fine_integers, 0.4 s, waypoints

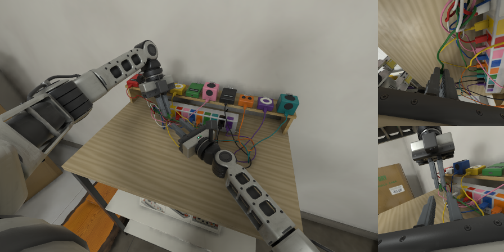R 490 249 123, 43 90 0, 90 -43 0, 24. L 522 316 134, -19 -38 -91, 90 -43 0, 7. Base. Head 25 42. Camera 116 35 505, 67 31 -67, 42 -91 0
48995,24917,12285,-15283,-9627,-15344,2392,52236,31594,13416,24213,15210,-5407,690,0,0,0,4351,7344

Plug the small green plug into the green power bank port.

51002,29078,12341,-15278,-9628,-15331,2392,52229,31598,13402,24210,15212,-5412,0,-1,-1,-1,4344,7342
